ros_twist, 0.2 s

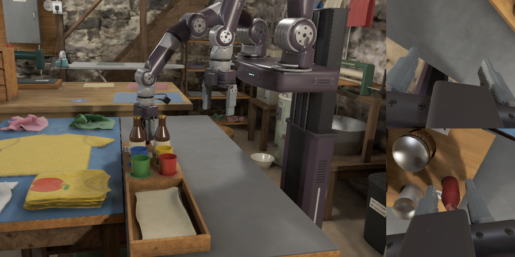R 519 -32 71, -1 0 -100, 50 -87 0, 44. L 310 209 231, 0 0 -100, 49 -87 0, 94. Base. Camera 628 1281 486, -21 -94 -28, -98 21 3

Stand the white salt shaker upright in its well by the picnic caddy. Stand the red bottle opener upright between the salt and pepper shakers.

right_twist: {linear: {x: 0.002, y: -0.001, z: 0.110}, angular: {x: 0.00, y: 0.00, z: 0.00}}
right_gripper: {position: 0.044}
left_twist: {linear: {x: 0.000, y: 0.000, z: 0.000}, angular: {x: 0.00, y: 0.00, z: 0.00}}
left_gripper: {position: 0.094}
cmd_vel: {linear: {x: 0.000, y: 0.000}, angular: {z: 0.00}}
